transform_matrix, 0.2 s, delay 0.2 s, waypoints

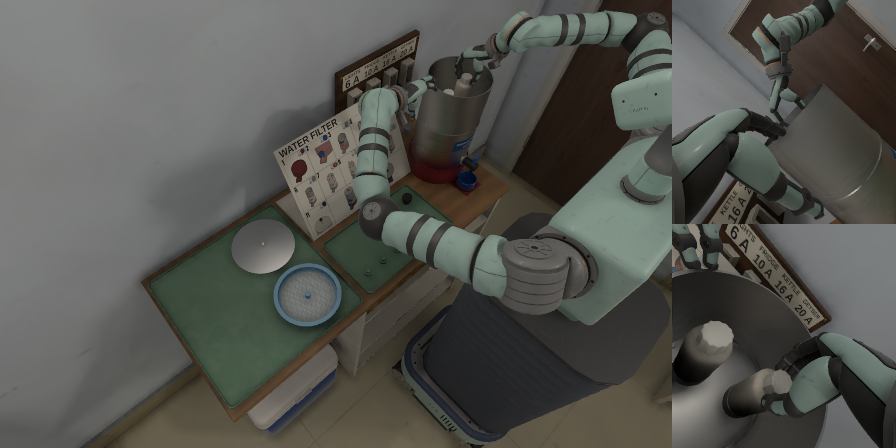R 525 -258 1121, -1 0 -100, 100 -1 -1, 29, tips 13 19 104, 18 60 105, 3 60 105. L 533 -85 1128, 3 -58 -81, -4 81 -58, 81, tips 13 10 103, 18 -84 105, 4 -89 105. Base. Camera 31 680 1870, 41 -37 -83, -67 -75 0
right matrix: 0.012 1.000 -0.006 0.525 1.000 -0.012 -0.003 -0.258 -0.003 -0.006 -1.000 1.121; gripper: 0.029; thumb: 0.013 0.019 0.104; index: 0.018 0.060 0.105; middle: 0.003 0.060 0.105
left matrix: -0.999 -0.037 0.025 0.533 -0.045 0.811 -0.584 -0.085 0.001 -0.584 -0.812 1.128; gripper: 0.081; thumb: 0.013 0.010 0.103; index: 0.018 -0.084 0.105; middle: 0.004 -0.089 0.105
base: 0.000 0.000 0.000

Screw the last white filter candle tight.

right matrix: -0.715 0.699 -0.008 0.527 0.699 0.715 -0.003 -0.259 0.003 -0.008 -1.000 1.120; gripper: 0.033; thumb: 0.013 0.016 0.104; index: 0.018 0.062 0.105; middle: 0.003 0.062 0.105
left matrix: -0.999 -0.035 0.025 0.533 -0.043 0.818 -0.573 -0.086 0.000 -0.574 -0.819 1.125; gripper: 0.069; thumb: 0.013 0.011 0.103; index: 0.018 -0.075 0.107; middle: 0.003 -0.090 0.105
